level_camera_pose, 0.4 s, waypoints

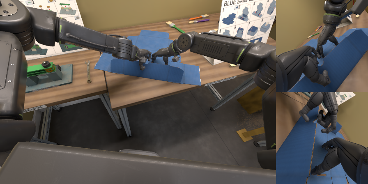R 124 453 477, 1 100 1, -81 0 58, 76, tips 12 -2 105, 17 85 105, 2 88 104, -10 86 102, -23 84 88. L 47 420 439, 28 96 0, -48 14 -87, 28, tips 14 -11 90, 13 -68 91, 5 -37 62, -8 -34 55, -18 -33 50. Base. Head 6 57. Camera 467, 0 84 54, 100 0 0
R531613369501600501419500558076t500500500i500500500m500500500r500500500l500500500 L512605360528596500452514413028t500500500i500500500m500500500r500500500l500500500 B500500500 E500500

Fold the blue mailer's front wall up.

R532617369500600500418500558078t501496499i500501500m502498501l500501500 L510606365527596495440513421028t498500499
